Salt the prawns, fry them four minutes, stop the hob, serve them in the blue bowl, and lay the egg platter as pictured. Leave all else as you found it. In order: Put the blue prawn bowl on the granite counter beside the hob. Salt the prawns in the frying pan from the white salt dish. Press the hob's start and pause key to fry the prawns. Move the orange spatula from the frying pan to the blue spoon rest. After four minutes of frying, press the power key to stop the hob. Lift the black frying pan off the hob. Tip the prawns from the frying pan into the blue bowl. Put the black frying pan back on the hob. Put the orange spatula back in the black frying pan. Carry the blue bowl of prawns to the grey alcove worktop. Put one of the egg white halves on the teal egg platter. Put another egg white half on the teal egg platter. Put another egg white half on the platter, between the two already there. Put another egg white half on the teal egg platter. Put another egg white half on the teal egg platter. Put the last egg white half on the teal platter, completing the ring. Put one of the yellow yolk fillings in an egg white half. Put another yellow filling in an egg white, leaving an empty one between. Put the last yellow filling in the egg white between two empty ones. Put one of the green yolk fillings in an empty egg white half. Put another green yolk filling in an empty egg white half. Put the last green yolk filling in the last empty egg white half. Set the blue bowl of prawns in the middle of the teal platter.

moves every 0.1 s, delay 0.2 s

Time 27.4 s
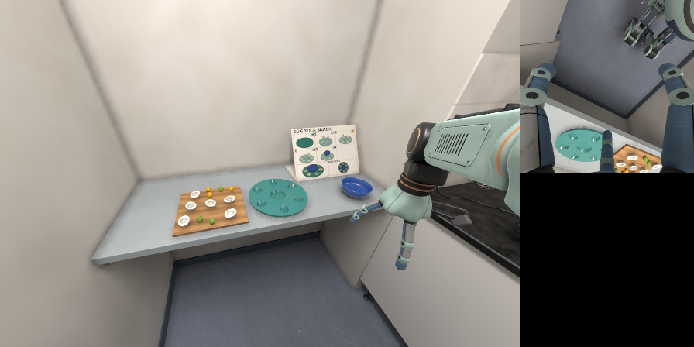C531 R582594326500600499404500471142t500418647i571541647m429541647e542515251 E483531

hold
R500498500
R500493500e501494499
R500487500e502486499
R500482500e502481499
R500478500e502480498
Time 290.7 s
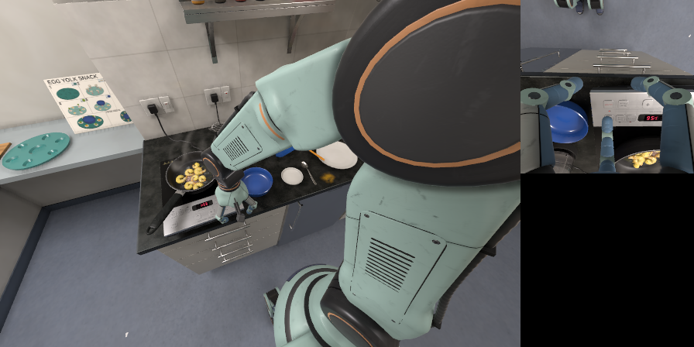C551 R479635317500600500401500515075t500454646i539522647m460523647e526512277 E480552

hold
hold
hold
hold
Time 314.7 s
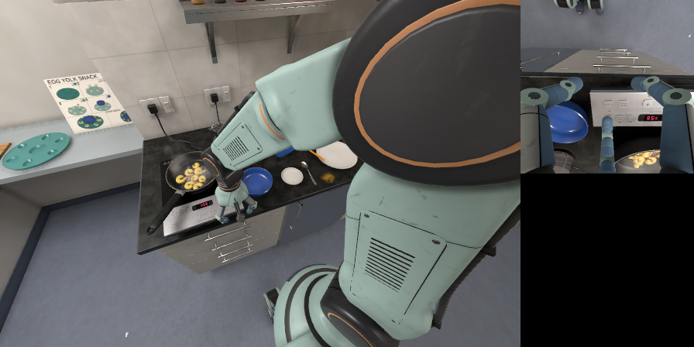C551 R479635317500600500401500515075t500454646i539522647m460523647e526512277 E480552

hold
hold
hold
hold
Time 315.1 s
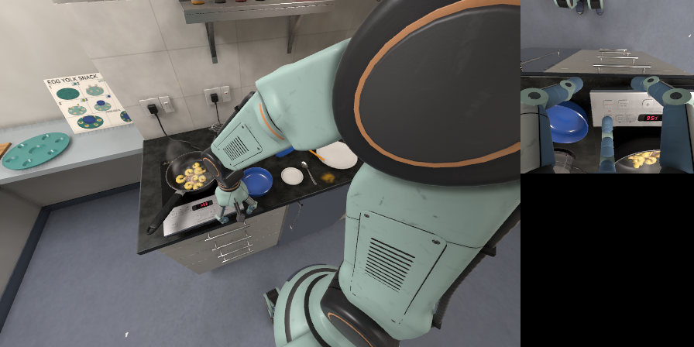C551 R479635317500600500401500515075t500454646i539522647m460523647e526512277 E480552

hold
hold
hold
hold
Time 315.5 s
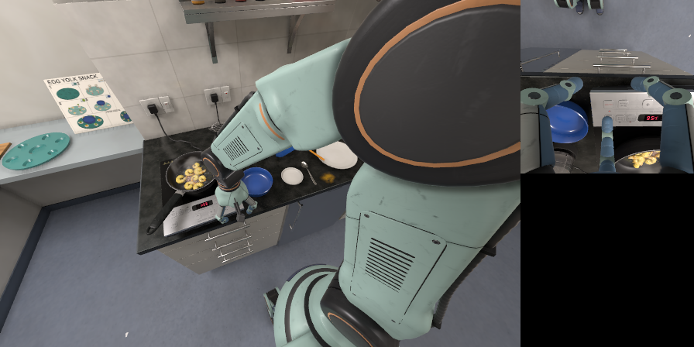C551 R479635317500600500401500515075t500454646i539522647m460523647e526512277 E480552

hold
hold
hold
hold
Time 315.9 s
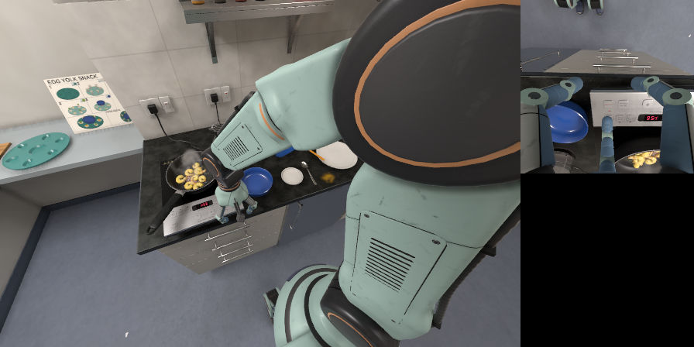C551 R479635317500600500401500515075t500454646i539522647m460523647e526512277 E480552

hold
hold
hold
hold
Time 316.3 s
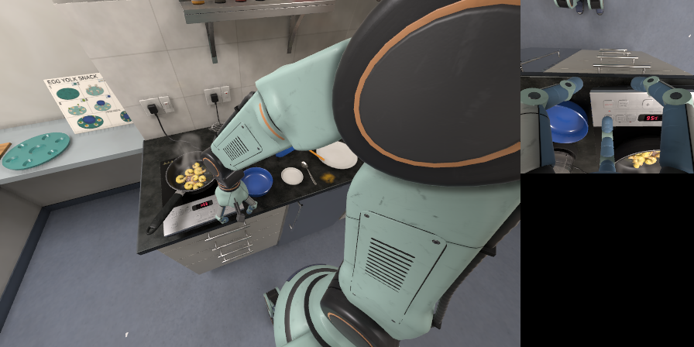C551 R479635317500600500401500515075t500454646i539522647m460523647e526512277 E480552

hold
hold
hold
hold
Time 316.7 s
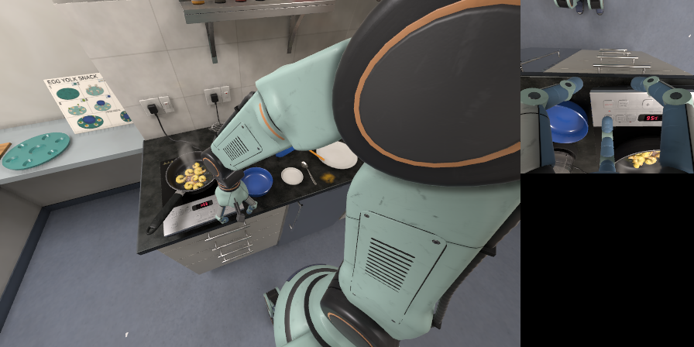C551 R479635317500600500401500515075t500454646i539522647m460523647e526512277 E480552

hold
hold
hold
hold
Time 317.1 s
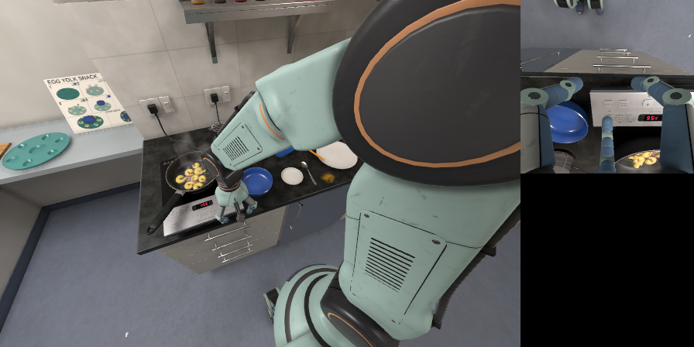C551 R479635317500600500401500515075t500454646i539522647m460523647e526512277 E480552

hold
hold
hold
hold
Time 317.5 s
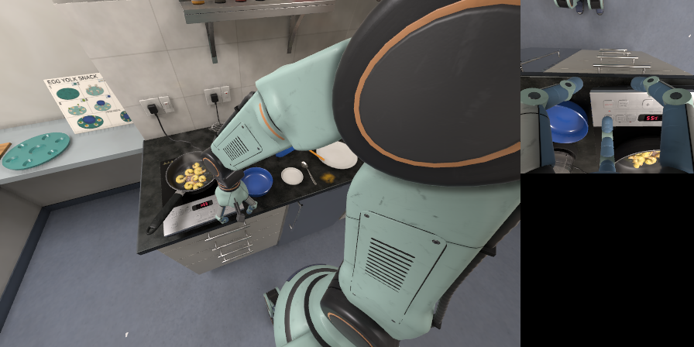C551 R479635317500600500401500515075t500454646i539522647m460523647e526512277 E480552

hold
hold
hold
hold
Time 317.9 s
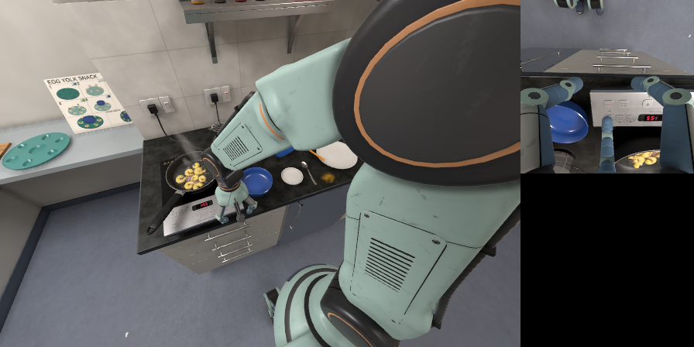C551 R479635317500600500401500515075t500454646i539522647m460523647e526512277 E480552

hold
R499510500
R499519500
R499518500
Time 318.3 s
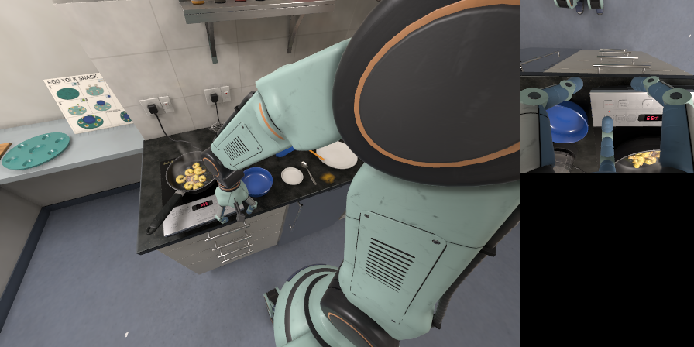C551 R479635317500600500401500515075t500454646i539522647m460523647e526512277 E480552

R500512500
R501509500500499500500
R500508500
R500505500
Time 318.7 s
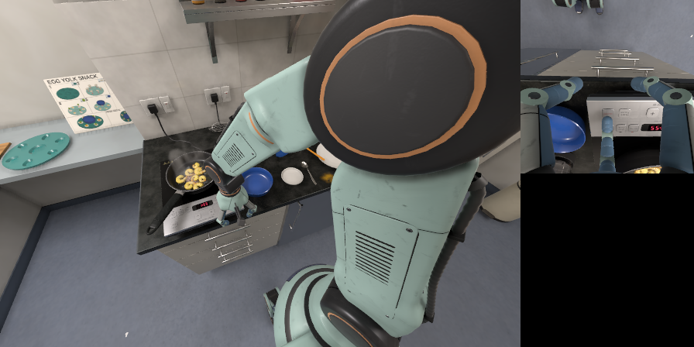C552 R479642317500600500401500515075t500454646i539522647m460523647e523514281 E480552

R501502499
R501493499
R500483500m500500501
R500478500
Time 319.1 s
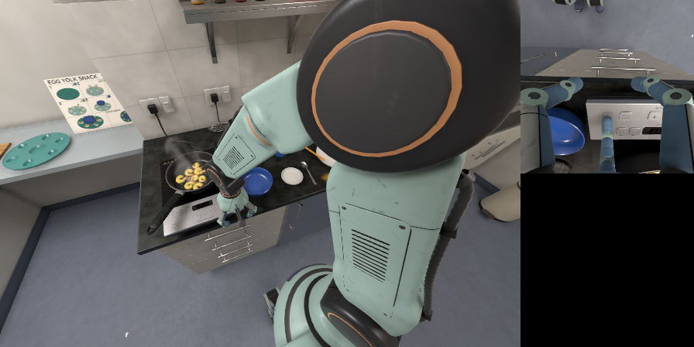C551 R479643318500600501401499514075t500454646i539522647m461523646e522514281 E480552

R500481500
R500489500
hold
hold
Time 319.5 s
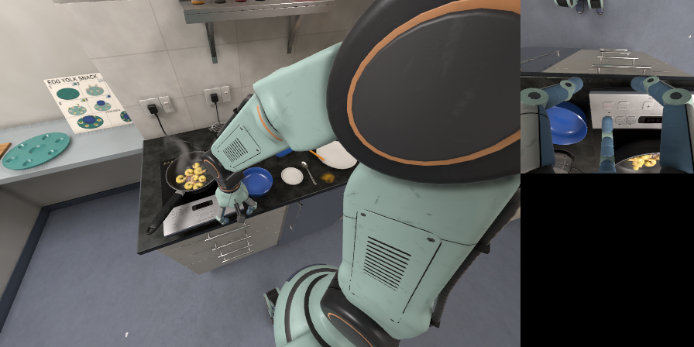C551 R479635318500600500401500514075t500454646i539522647m461523647e526512278 E480552

hold
R490498501503494496500t500512500i490494500m510494500
R481495501505488493500
R477494501506485492500t500504500i497499500m503498500
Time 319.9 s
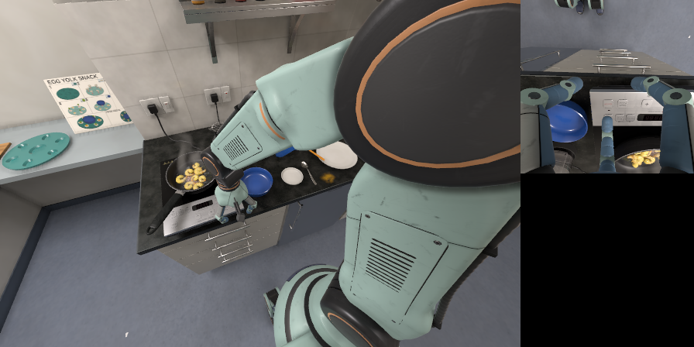C551 R479634317500600500401500514075t500454646i539522647m461523647e527511277 E480552

R478495501506485492500t500504499i494497498m506496498
R478494502506485491500t500503500i497499500m503498500
R478494502506486491500t500504499i495497499m505497499
R477495501506485492500t500506499i492495498m508495498
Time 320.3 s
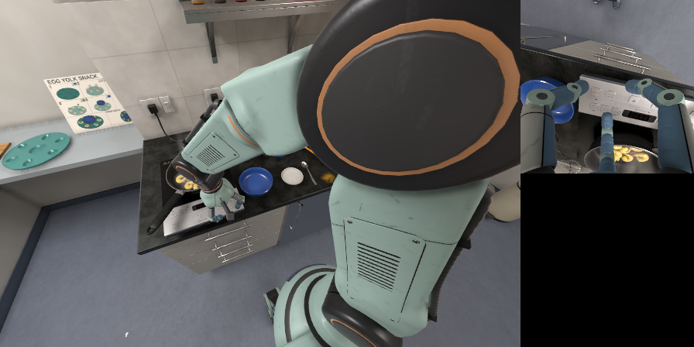C551 R470632318511599509401511494057t500463646i531518646m468518647e520513278 E480552

R478495501505485492500t500501500i498499500m502499500
R479494501506485492500t500499501i502501501m498502501
R479494501506485492500
R478494501506485492500
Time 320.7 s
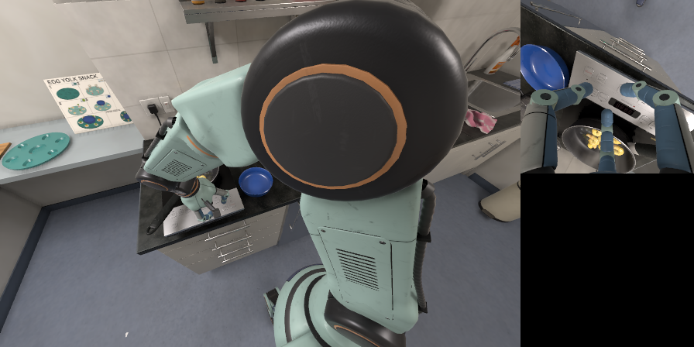C551 R461629320520596521407526473042t500470645i524514645m476514645e511517278 E480552

R478495501506485491500
R479495501506486491500m499500500
R479495502506485492500
R479495502506485492500
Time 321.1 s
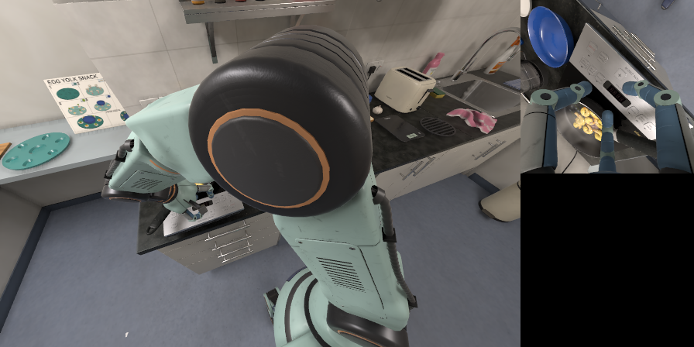C551 R451626321526590535420540456049t500467646i528516646m472517646e503520276 E480552

R479495501506485492500
R478494501506485492500
R479494501506485492500
R479495502507485492500
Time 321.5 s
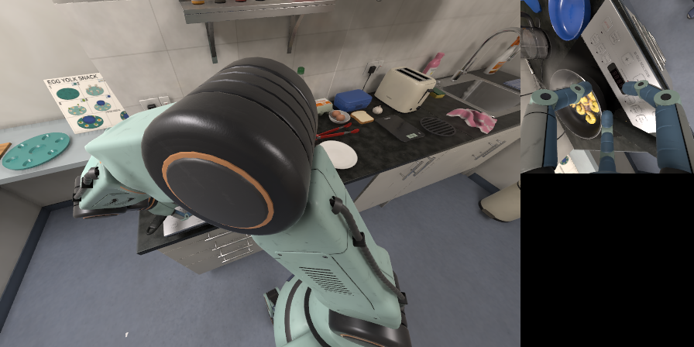C551 R442624322528583548438554443049t500467646i528516646m471516646e495524274 E480552

R479495502507485492500
R479495501506485491500
R480494501506485492500
R481495502506486493500
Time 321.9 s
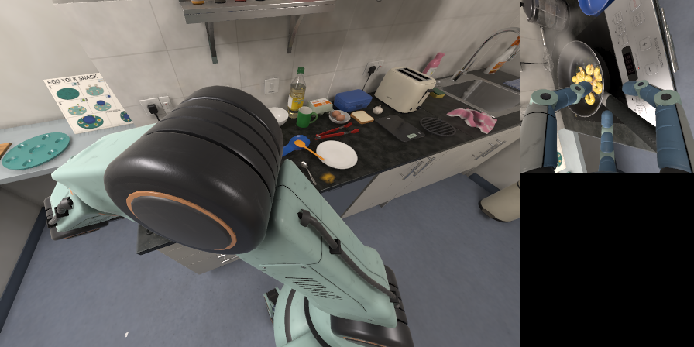C551 R432621323525574562459566437049t500467646i528516646m471516646e489528272 E480552

R483496501505487493500
R490498501503492496500
R497499500
hold
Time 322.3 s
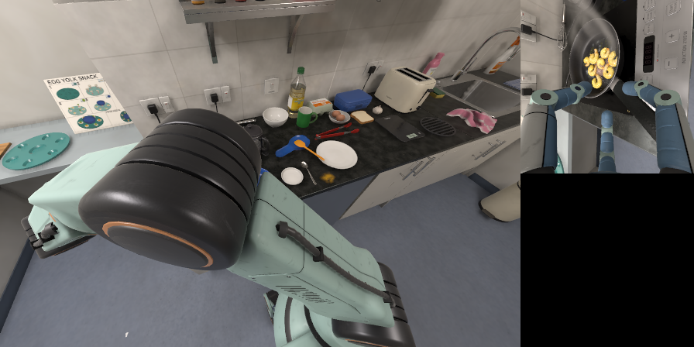C551 R424619324519566572482575436049t500467646i528516646m471516646e485531270 E480552

hold
R501511501
R502522502
R502526501
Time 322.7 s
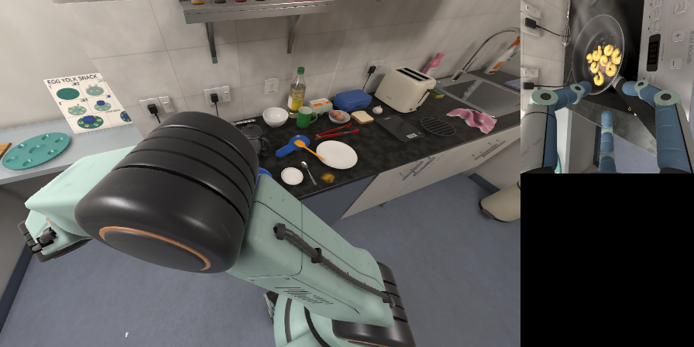C551 R423618324518566573484575436049t500467646i528516646m471516646e485531269 E480552

R501525499
R500523497500499500500
R500519497
R500511498
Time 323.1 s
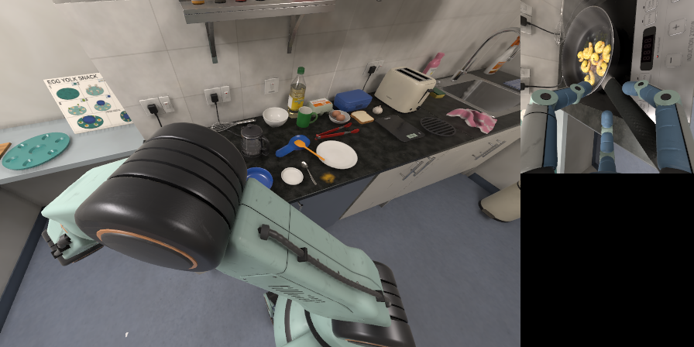C551 R424629324518566573484576437049t500467646i528516646m471516646e481535270 E480552

hold
hold
Rt500506500i496497500m505497500
Rt500512500i490494500m510494500
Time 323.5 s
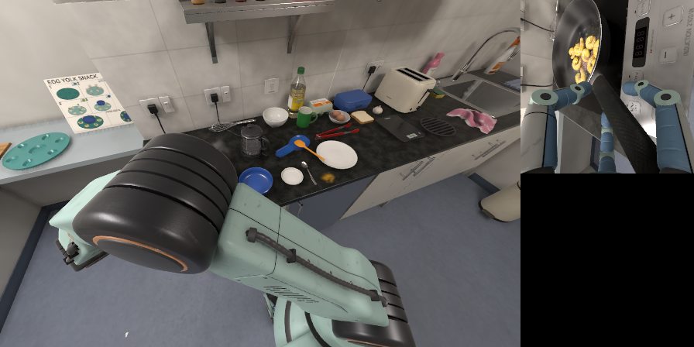C551 R424634324518565574484576437049t500467646i528516646m471516646e479537270 E480552

Rt500512500i490494500m510494500
Rt500512500i490494500m511494500
Rt500510500i490494500m511494500
Rt500503498i494497497m506497497
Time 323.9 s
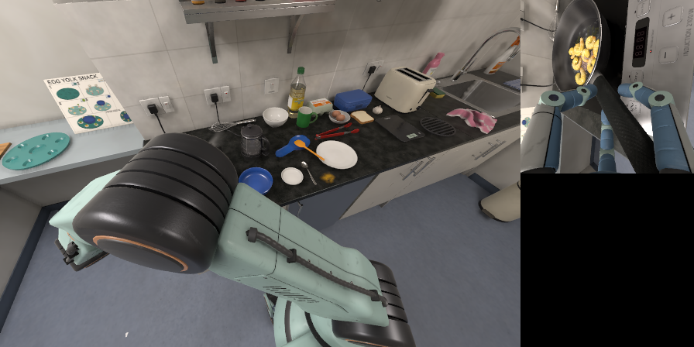C551 R424634323518566573484576436031t500478647i521512647m479512647e479537270 E480552

Rt500509494i484491490m516491490
Rt500517489i475486482m525486482
Rt500517490i474486482m526486482
hold
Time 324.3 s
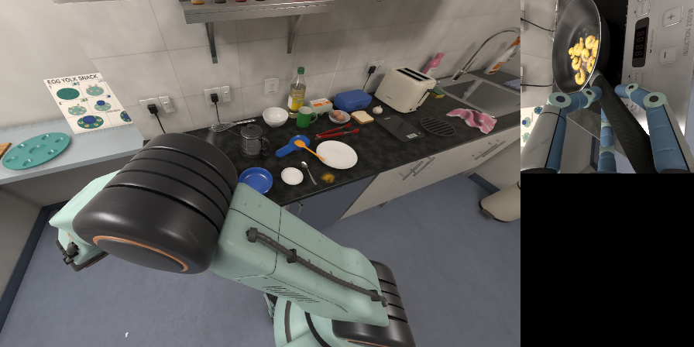C551 R424634323518566573484576436022t500483646i518510647m482510647e479537270 E480552

hold
hold
hold
R499499499
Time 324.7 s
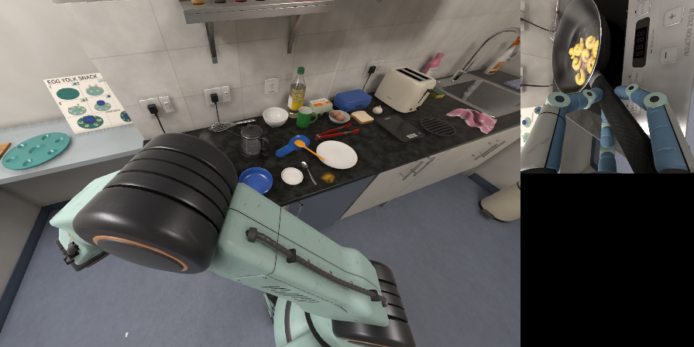C551 R424634324518565574484576437020t500485644i517510646m483510646e479537270 E480552

hold
hold
hold
hold
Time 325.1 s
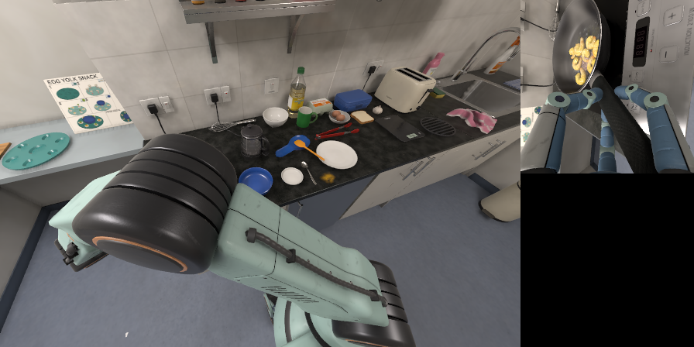C551 R423634323518565574484576437020t500485644i517510646m483510646e479538270 E480552

R501482499
R501466498499501500500
R501468498499506501500
R501475498499511502500t500511494i475484483m525482482
